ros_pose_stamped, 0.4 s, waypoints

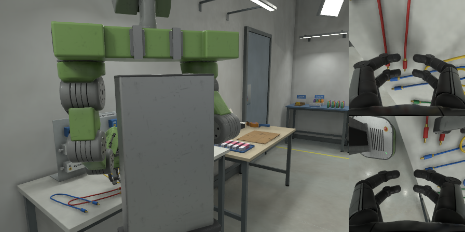R 405 -57 104, 1 0 -100, 99 17 0, 26, tips 18 -20 130, 18 21 130, -18 21 131, -18 -21 131. L 499 74 42, -1 0 -100, 99 16 -1, 22, tips 18 19 130, 18 -20 130, -18 -20 130, -18 19 130. Base. Camera -706 204 578, 92 -35 -16, -36 -93 -2
right_pose: {position: {x: 0.4047, y: -0.0572, z: 0.1043}, orientation: {x: 0.646, y: 0.763, z: 0.000, w: 0.003}}
right_gripper: {position: 0.0255}
right_thumb: {thumb_x: 0.0181, thumb_y: -0.0205, thumb_z: 0.1305}
right_index: {index_x: 0.0184, index_y: 0.0211, index_z: 0.1304}
right_middle: {middle_x: -0.0184, middle_y: 0.0208, middle_z: 0.1308}
right_ring: {ring_x: -0.0184, ring_y: -0.0209, ring_z: 0.1306}
left_pose: {position: {x: 0.4986, y: 0.0738, z: 0.0416}, orientation: {x: -0.648, y: -0.761, z: 0.001, w: 0.003}}
left_gripper: {position: 0.0224}
left_thumb: {thumb_x: 0.0183, thumb_y: 0.0187, thumb_z: 0.1302}
left_index: {index_x: 0.0184, index_y: -0.0196, index_z: 0.1303}
left_middle: {middle_x: -0.0184, middle_y: -0.0195, middle_z: 0.1301}
left_ring: {ring_x: -0.0184, ring_y: 0.0195, ring_z: 0.1304}
base: {forward: 0.0000, left: 0.0000, turn_left: 0.000}

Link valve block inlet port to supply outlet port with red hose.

right_pose: {position: {x: 0.4048, y: -0.0572, z: 0.1043}, orientation: {x: 0.646, y: 0.763, z: 0.000, w: 0.003}}
right_thumb: {thumb_x: 0.0181, thumb_y: -0.0206, thumb_z: 0.1305}
right_index: {index_x: 0.0184, index_y: 0.0212, index_z: 0.1303}
right_middle: {middle_x: -0.0184, middle_y: 0.0209, middle_z: 0.1307}
right_ring: {ring_x: -0.0184, ring_y: -0.0207, ring_z: 0.1308}
left_pose: {position: {x: 0.4946, y: 0.0724, z: -0.0001}, orientation: {x: -0.652, y: -0.758, z: -0.001, w: -0.002}}
left_thumb: {thumb_x: 0.0183, thumb_y: 0.0184, thumb_z: 0.1303}
left_index: {index_x: 0.0184, index_y: -0.0186, index_z: 0.1303}
left_middle: {middle_x: -0.0184, middle_y: -0.0195, middle_z: 0.1303}
left_ring: {ring_x: -0.0184, ring_y: 0.0188, ring_z: 0.1307}
